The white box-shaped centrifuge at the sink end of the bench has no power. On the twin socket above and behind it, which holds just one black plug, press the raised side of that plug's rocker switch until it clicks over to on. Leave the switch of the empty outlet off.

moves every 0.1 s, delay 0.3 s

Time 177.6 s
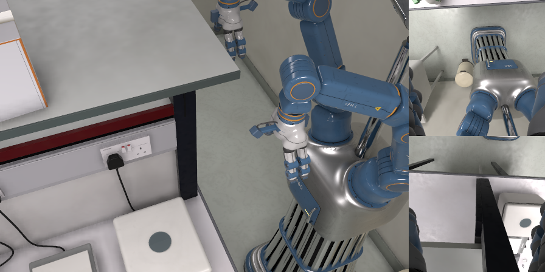C549 R517677499500600500535500406115t500428616i515570617m485570617e579662521 L545684400500600500465500594115t500572616i515429617m485429617e615662404

hold
Lt500494503i500503502m500503502
Lt500476508i499515506m500515506
Lt500451507i498531508m500532508
Lt500433494i497539506m500541506
Lt500438484i498536502
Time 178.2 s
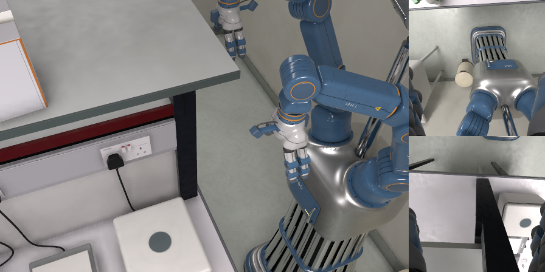C549 R517677499500600500535500406115t500428616i515570617m485570617e579662521 L545684400500600500465500594115t500571616i515430618m485430618e615662404

Lt500458482
Lt500482490i499508499
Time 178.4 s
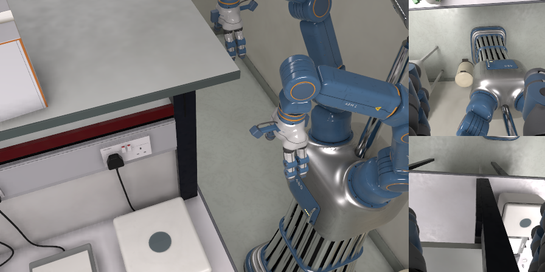C549 R517677499500600500535500406115t500428616i515570617m485570617e579662521 L545684400500600500465500594089t500552623i514440622m485440622e615662404

Li500512497m499516496
Lt500508505i502540472m500543470
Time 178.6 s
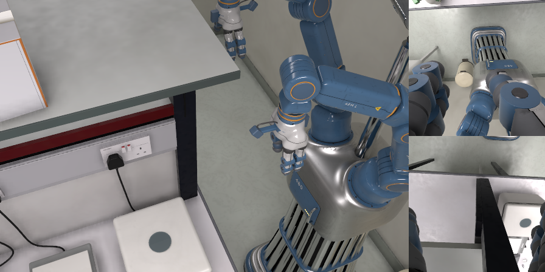C549 R517677499500600500535500406115t500428616i515570617m485570617e579662521 L545684400500600500465500594026t500511619i513462626m485463626e615662404

Lt500517508i503544433m500544430
Lt500523508i502516415m501513414
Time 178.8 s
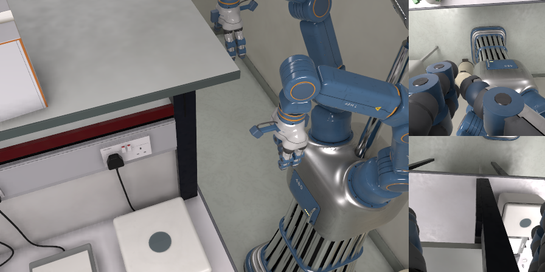C549 R517677499500600500535500406115t500428616i515570617m485570617e579662521 L545684400500600500465500594003t500496611i513472625m485470625e615662404

Lt500519505i497497423m504492425
Lm504479454
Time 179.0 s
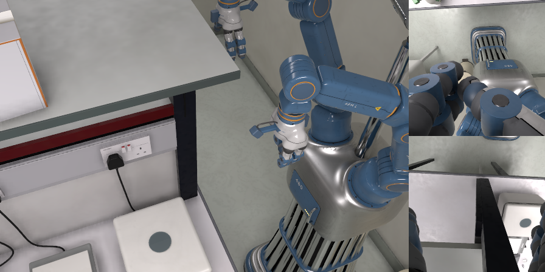C549 R517677499500600500535500406115t500428616i515570617m485570617e579662521 L545684400500600500465500594000t500495610i513484621m484486621e615662404

Li499484480
Lt500504501m500483483
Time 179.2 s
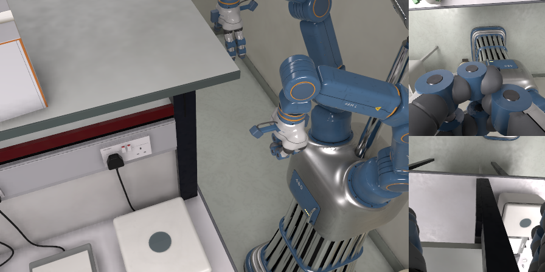C549 R517677499500600500535500406115t500428616i515570617m485570617e579662521 L545684400500600500465500594000t500506616i518516582m482517578e615662404

Lm500481481
L498501500501499501500
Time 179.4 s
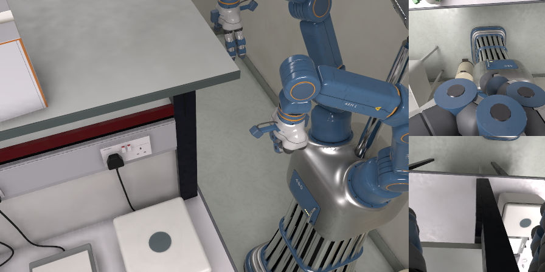C549 R517677499500600500535500406115t500428616i515570617m485570617e579662521 L545684400500600500465500594000t500516618i515511551m485512550e615662404

L493504501503499502500
L486510501506498503500
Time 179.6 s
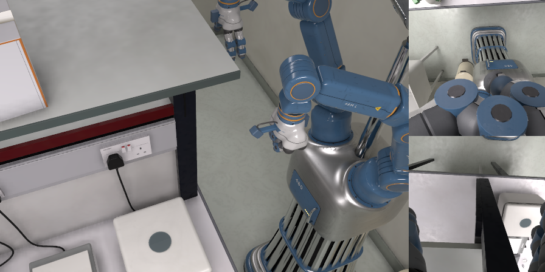C549 R517677499500600500535500406115t500428616i515570617m485570617e579662521 L545684400500600500465500594000t500519619i515511551m485512550e615662404

L478515501510496505500
L472518502512495507500
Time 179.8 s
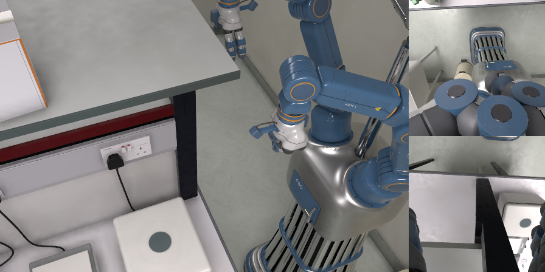C549 R517677499500600500535500406115t500428616i515570617m485570617e579662521 L544684400499600501464498593000t500519619i515511551m485512550e615662403

L468520502514494509500
L466521503515493510500
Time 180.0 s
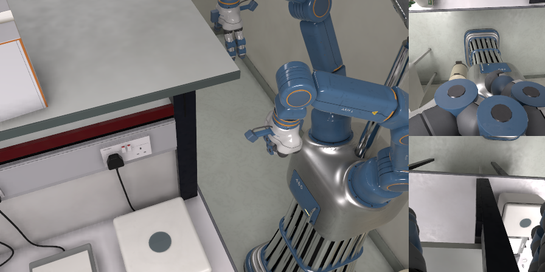C549 R517677499500600500535500406115t500428616i515570617m485570617e579662521 L541687400496600507462492592000t500520619i515511551m485512550e614663403

L466521504515493509500
L466522504514494509500
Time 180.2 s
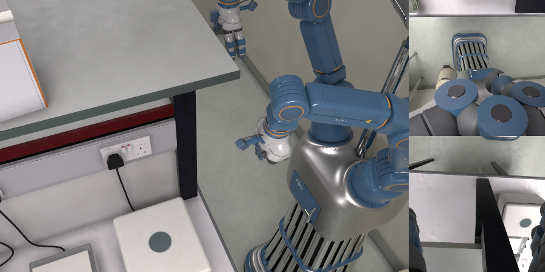C549 R517677499500600500535500406115t500428616i515570617m485570617e579662521 L534691401490598516459481589000t500520619i515511551m485512550e612664401

L466522505514494510500
L466521506515494510500
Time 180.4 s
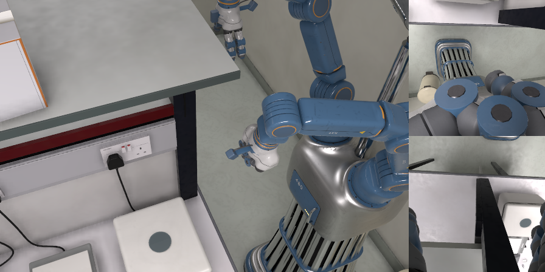C549 R517677499500600500535500406115t500428616i515570617m485570617e579662521 L526696401482595527456468584000t500520619i515511551m485512550e610666399

L466520506515494510500
L466521506515494509500
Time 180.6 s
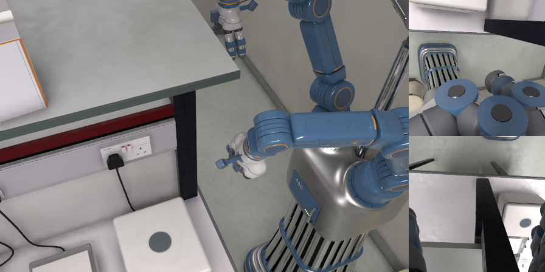C549 R517677499500600500535500406115t500428616i515570617m485570617e579662521 L521700402477591533455460580000t500520619i515511551m485512550e607668398

L466521507515494509500
L466520508515493510500
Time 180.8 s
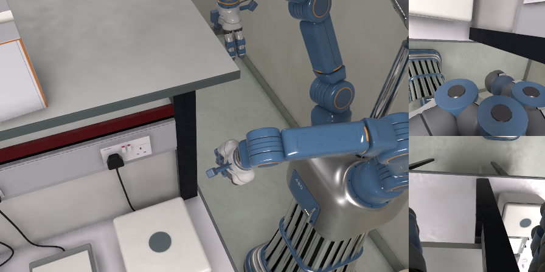C549 R517677499500600500535500406115t500428616i515570617m485570617e579662521 L511706404467584544455445571000t500520619i515511551m485512550e605670395

L466520509515493510500
L466520509514494509500
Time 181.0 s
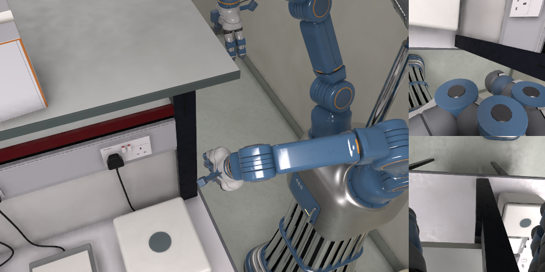C549 R517677499500600500535500406115t500428616i515570617m485570617e579662521 L506709405462578550455437564000t500520619i515511551m485512550e602672393

L466520511514494509500
L466520513515494510500
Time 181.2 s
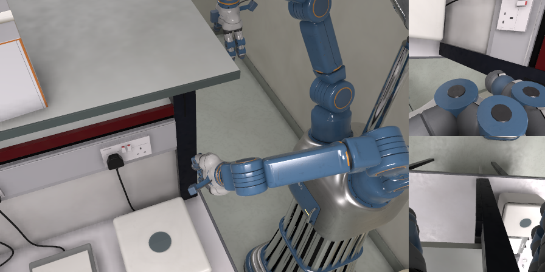C549 R517677499500600500535500406115t500428616i515570617m485570617e579662521 L496715407452567557458425551000t500520619i515511551m485512550e599676391

L466519514515494510500
L467518514515494510500
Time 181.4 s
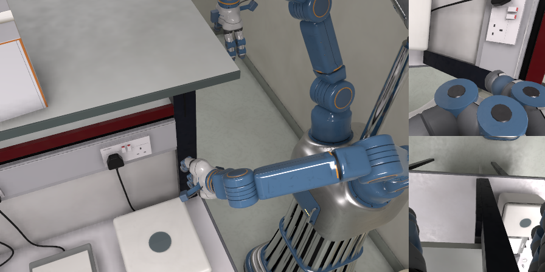C549 R517677499500600500535500406115t500428616i515570617m485570617e579662521 L489720409446557562460418541000t500520619i515511551m485512550e595680389

L467517516515493510500
L469516517514493509500
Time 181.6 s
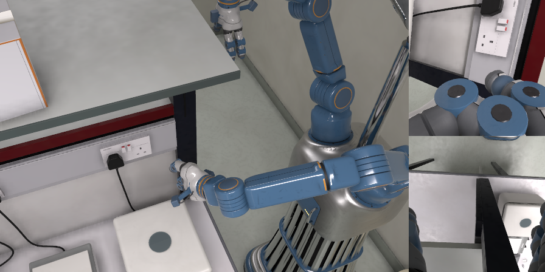C549 R517677499500600500535500406115t500428616i515570617m485570617e579662521 L481724412439546565465411530000t500520619i515511551m485512550e591685387

L471514518513494508500
L475511517511495508500
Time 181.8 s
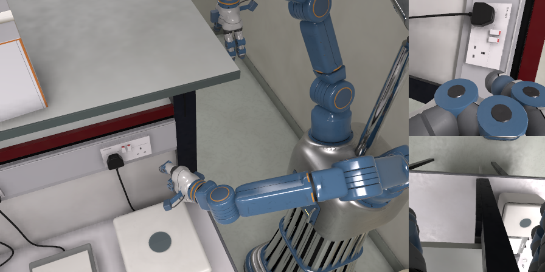C549 R517677499500600500535500406115t500428616i515570617m485570617e579662521 L474729415434534566470406518000t500520619i515511551m485512550e586691384

L480508515510496507500
L486505512508497505500
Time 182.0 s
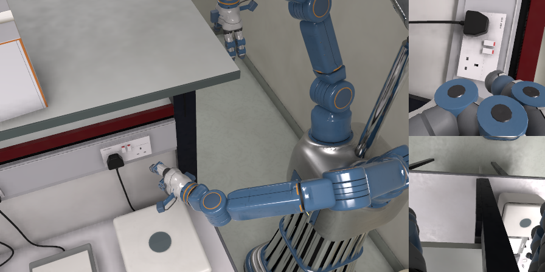C549 R517677499500600500535500406115t500428616i515570617m485570617e579662521 L467732418429523566475404507000t500520619i515511551m485512550e582699383

L491503508505498503500
L496501505502499502500
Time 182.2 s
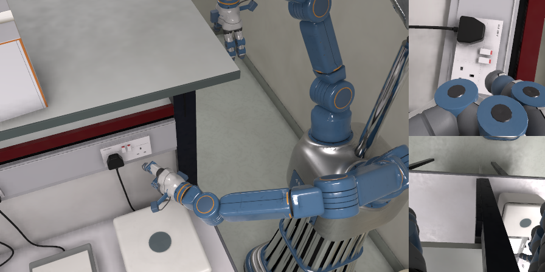C549 R517677499500600500535500406115t500428616i515570617m485570617e579662521 L462735422425514565480402498000t500520619i515511551m485512550e578706382

hold
hold
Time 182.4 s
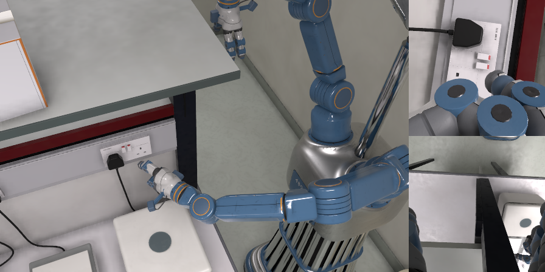C549 R517677499500600500535500406115t500428616i515570617m485570617e579662521 L459736424424509564482402492000t500520619i515511551m485512550e575711382

hold
hold
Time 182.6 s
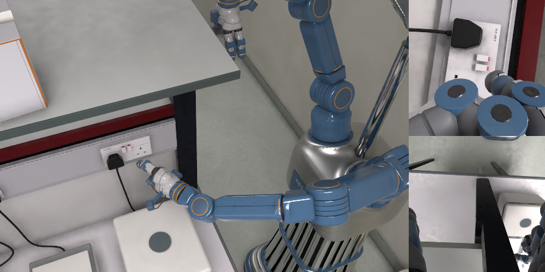C549 R517677499500600500535500406115t500428616i515570617m485570617e579662521 L458736425423507564484402491000t500520619i515511551m485512550e574713382

hold
L501499501
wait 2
L500500501
L495502505
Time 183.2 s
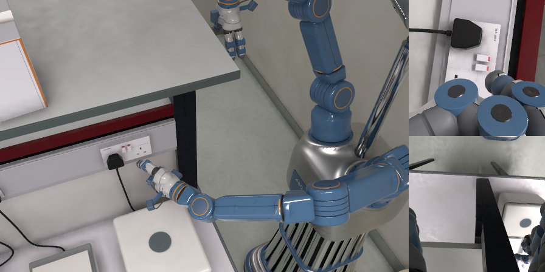C549 R517677499500600500535500406115t500428616i515570617m485570617e579662521 L458736425423507564484402491000t500520619i515511551m485512550e575713382

L489504509
L485506513
L482507516
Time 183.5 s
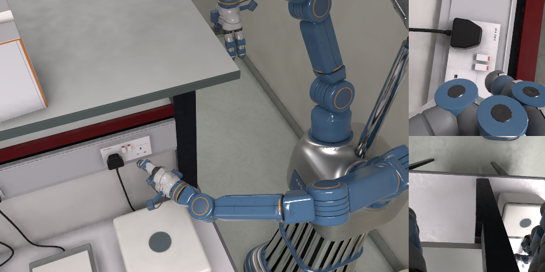C549 R517677499500600500535500406115t500428616i515570617m485570617e579662521 L458736425423507564484402491000t500520619i515511551m485512550e574713382

L483507516
L487506514
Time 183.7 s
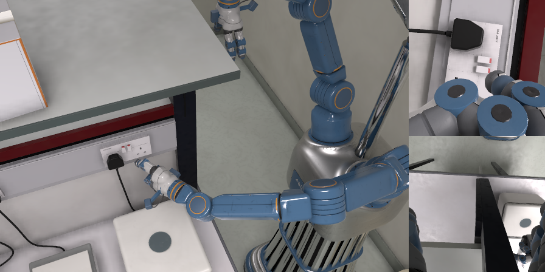C549 R517677499500600500535500406115t500428616i515570617m485570617e579662521 L457737426423507564484402491000t500520619i515511551m485512550e572715385

L491504512
L493503509
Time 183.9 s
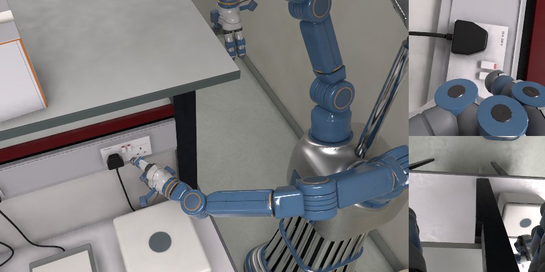C549 R517677499500600500535500406115t500428616i515570617m485570617e579662521 L452739431424507564484402491000t500520619i515511551m485512550e569718390

L495503507
L496502506
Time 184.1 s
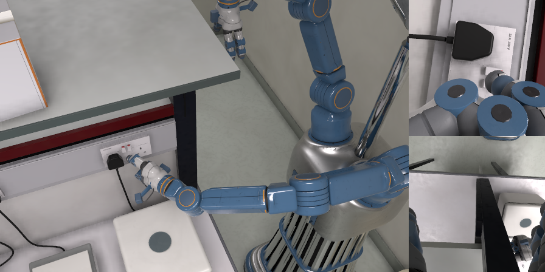C549 R517677499500600500535500406115t500428616i515570617m485570617e579662521 L449740434424507564484402491000t500520619i515511551m485512550e566721394

L497502506
L498502506
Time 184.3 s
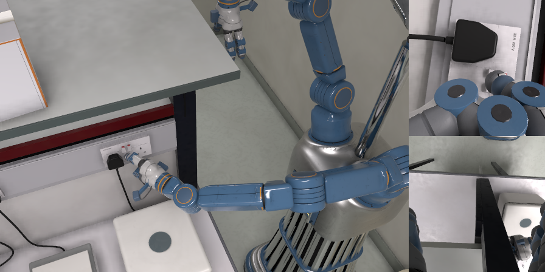C549 R517677499500600500535500406115t500428616i515570617m485570617e579662521 L447741436424507564484402491000t500520619i515511551m485512550e565723397

L499501505
L499501505
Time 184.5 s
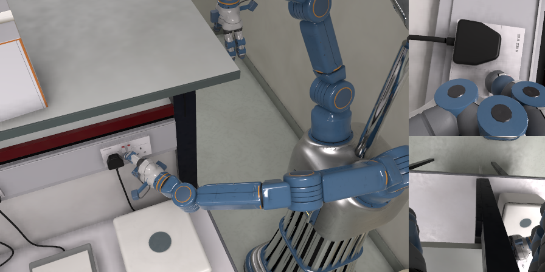C549 R517677499500600500535500406115t500428616i515570617m485570617e579662521 L446741437423507564484402491000t500520619i515511551m485512550e564724398

L499501506t500501500
L498500507500500500500
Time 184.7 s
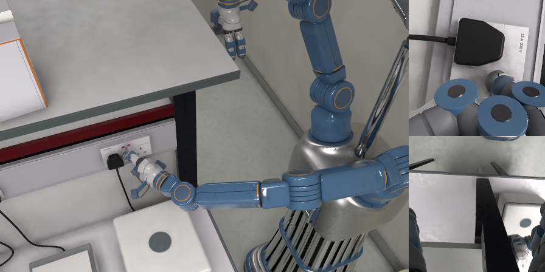C549 R517677499500600500535500406115t500428616i515570617m485570617e579662521 L446742438423507564484402491000t500520619i515511551m485512550e563724399

hold
R500500502 L499501507t500502501
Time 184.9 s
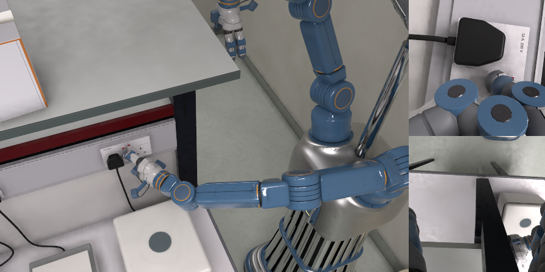C549 R517677498500600500535500406115t500428616i515570617m485570617e579662521 L445742438423507564484402491000t500519619i515511551m485512550e563725400

Lt500503501
hold
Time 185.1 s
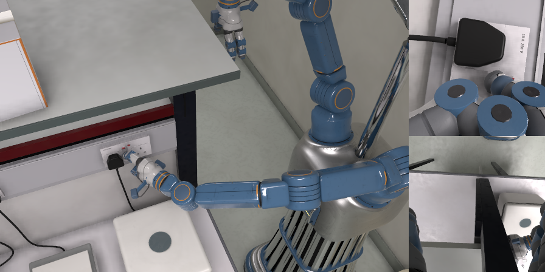C549 R517677498500600500535500406115t500428616i515570617m485570617e579662521 L445742439423506563484402491000t500519618i515511551m485512550e563725400

L500501506
L501501503
L502501499
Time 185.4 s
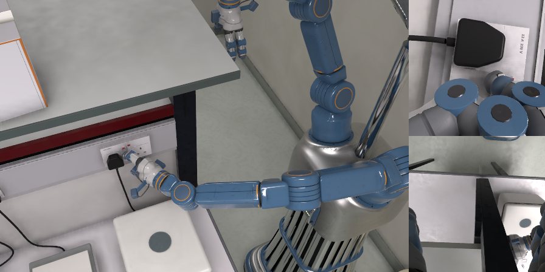C549 R517677498500600500535500406115t500428616i515570617m485570617e579662521 L445742439423506563484402490000t500519618i515511551m485512550e563725400

L505500493t500502501
L508499486
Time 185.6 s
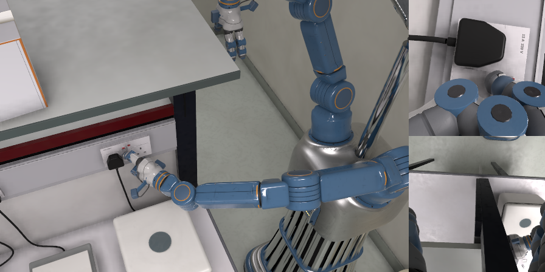C549 R517677498500600500535500406115t500428616i515570617m485570617e579662521 L445742439423506563484402491000t500519618i515511551m485512550e563725400

L514497481t500500501
L520496478t500499500
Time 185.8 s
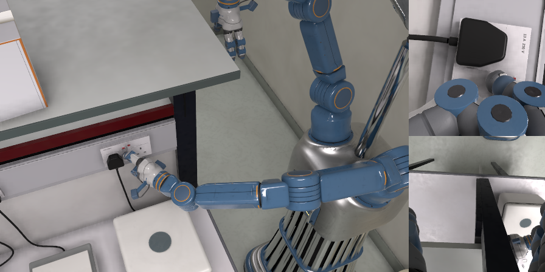C549 R517677499500600500535500406115t500428616i515570617m485570617e579662521 L446743438423507564484402491000t500521619i515511551m485512550e563725399

L524494476
L527494475
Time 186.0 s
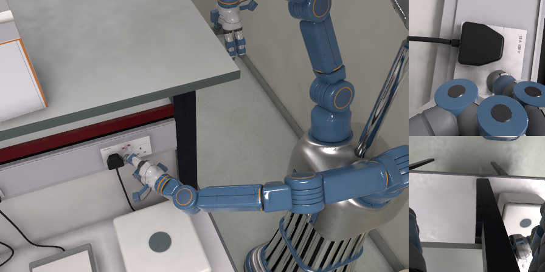C549 R517677499500600500535500406115t500428616i515570617m485570617e579662521 L448742435423507564484402491000t500521619i515511551m485512550e565724396

L529493476
L528493478
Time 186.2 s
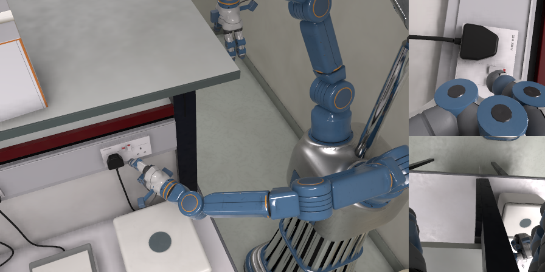C549 R517677499500600500535500406115t500428616i515570617m485570617e579662521 L451742431423507563484402491000t500521619i515511551m485512550e568721390

L523494482
L517495488
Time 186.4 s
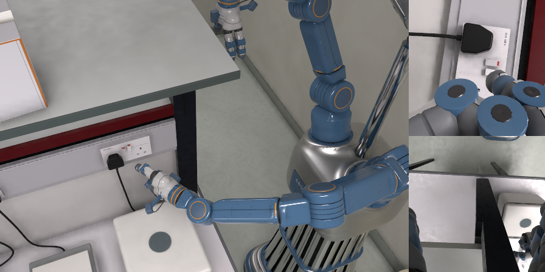C549 R517677499500600500535500406115t500428616i515570617m485570617e579662521 L458740424423507563484402491000t500520619i515511551m485512550e573717383

L509498495
L502499499
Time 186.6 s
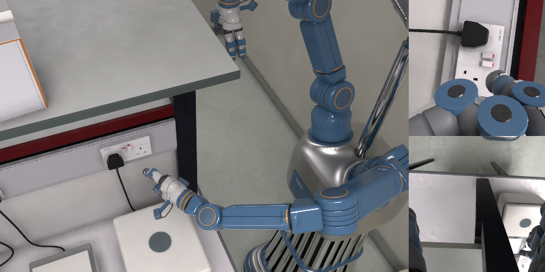C549 R517677499500600500535500406115t500428616i515570617m485570617e579662521 L463739420423507563484402491000t500520619i515511551m485512550e578714377

hold
hold
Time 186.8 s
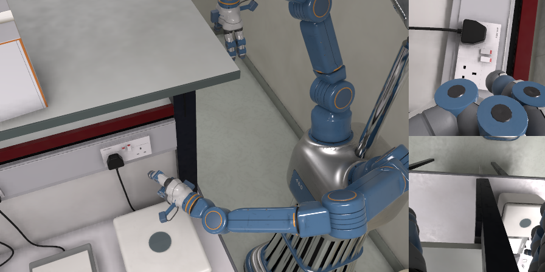C549 R517677499500600500535500406115t500428616i515570617m485570617e579662521 L467738417423507563484402491000t500520619i515511551m485512550e582711373

L501500500m500486484
Lt500507502i500496495m500496495
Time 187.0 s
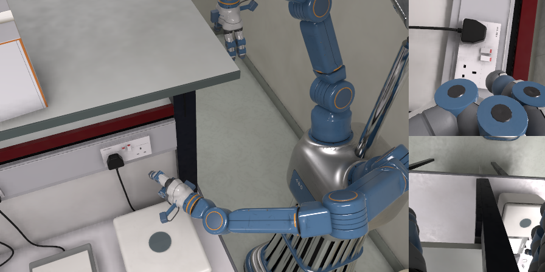C549 R517677499500600500535500406115t500428616i515570617m485570617e579662521 L467738417423507564484402491000t500520619i515511551m485512550e582711373

Lt500524504i501503523m500503525
Lt500535502i501485556m500484557
Lt500539497i500445568m500444569
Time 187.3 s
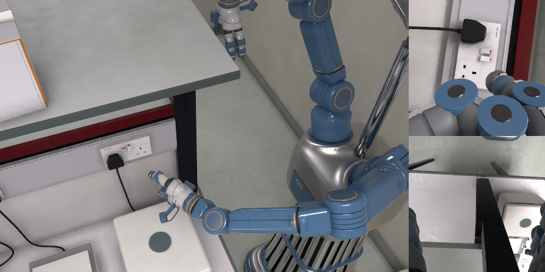C549 R517677499500600500535500406115t500428616i515570617m485570617e579662521 L467738417423507564484402491000t500520619i515511551m485512550e582711373

Lt500533493i499416549m500415549
Lt500522493m500424521
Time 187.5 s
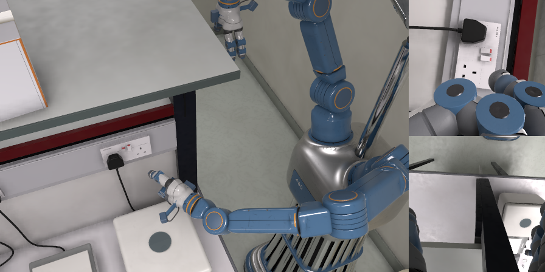C549 R517677499500600500535500406115t500428616i515570617m485570617e579662521 L467738417423507564484402491000t500523620i515512552m485513552e582711373

hold
Li500476493m500476493
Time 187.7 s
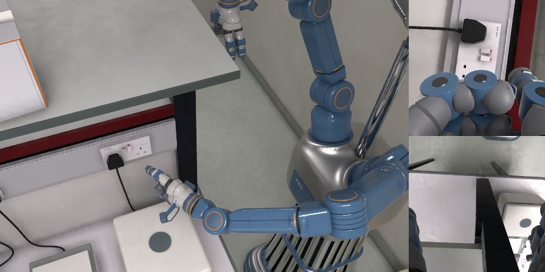C549 R517677499500600500535500406115t500428616i515570617m485570617e579662521 L467738417423507564484402491020t500550623i516507597m485507597e582711373

hold
hold
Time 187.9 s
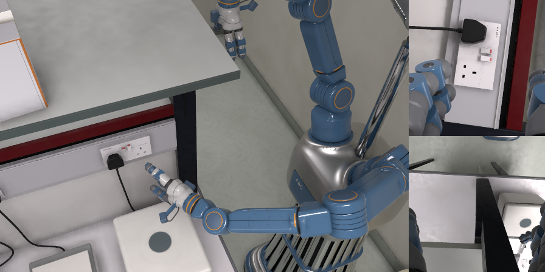C549 R517677499500600500535500406115t500428616i515570617m485570617e579662521 L467738417423507564484402491076t500564619i515466623m485465624e582711373

hold
hold
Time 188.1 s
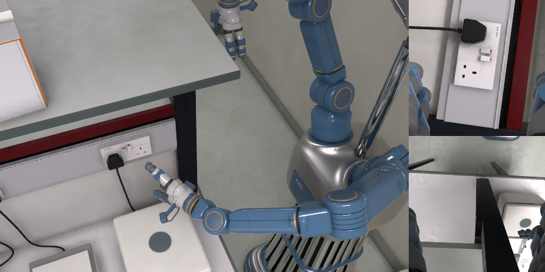C549 R517677499500600500535500406115t500428616i515570617m485570617e579662521 L467738417423507564484402491113t500571616i515435620m485436620e582711373

Li500499500
hold
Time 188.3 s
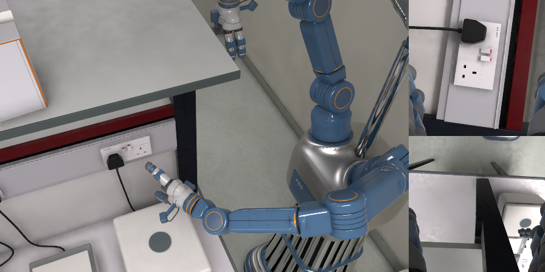C549 R517677499500600500535500406115t500428616i515570617m485570617e579662521 L467738417423507564484402491115t500572616i515432618m485431618e582711373

hold
hold
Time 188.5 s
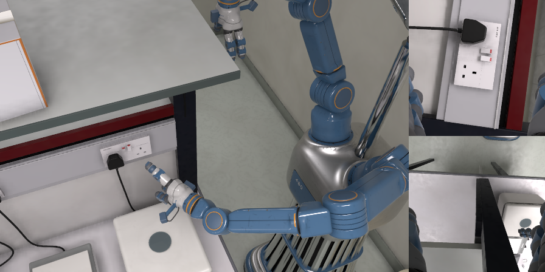C549 R517677499500600500535500406115t500428616i515570617m485570617e579662521 L467738417423507564484402491115t500572616i515430617m485430618e582711373

hold
hold
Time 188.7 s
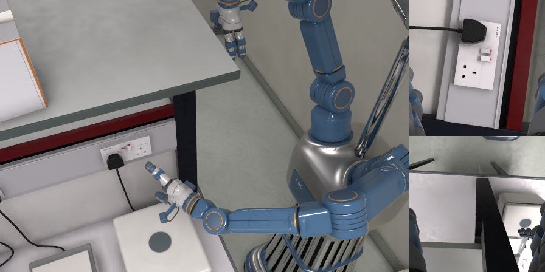C549 R517677499500600500535500406115t500428616i515570617m485570617e579662521 L467738417423507564484402491115t500572616i515430617m485430617e582711373

hold
hold
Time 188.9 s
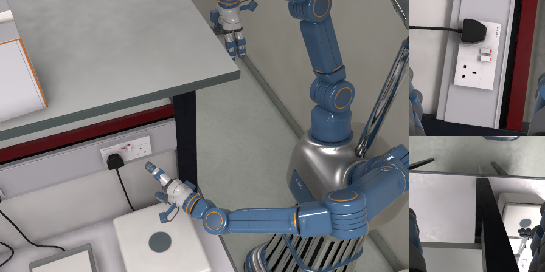C549 R517677499500600500535500406115t500428616i515570617m485570617e579662521 L467738417423507564484402491115t500572616i515429617m485430617e582711373

hold
hold
